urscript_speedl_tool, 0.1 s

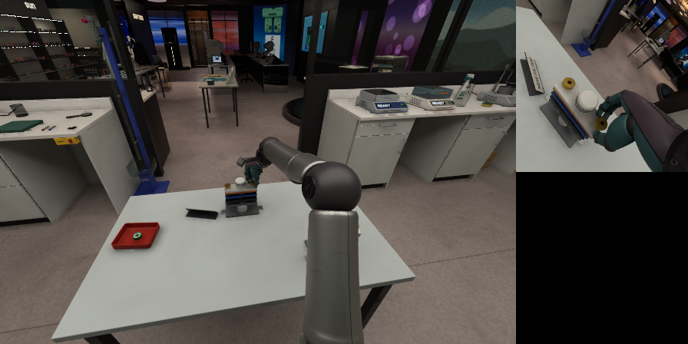R -21 519 715, 1 100 -1, -48 1 87, 26, tips 13 27 124, 24 68 125, 6 68 125, -10 40 62, -21 39 56. Base. Camera 671, 0 54 84, 100 0 0

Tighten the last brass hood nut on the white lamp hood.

speedl(in_tool([0.001, -0.003, -0.004, -0.03, -0.02, -0.82]), a=5)
rq_move(206)
set_thumb([0.000, 0.000, 0.000])
set_index([0.000, -0.002, -0.010])
set_middle([0.000, 0.000, 0.000])
set_ring([0.000, 0.000, 0.000])
set_little([0.000, 0.000, 0.000])
set_base([0.000, 0.000, 0.00])
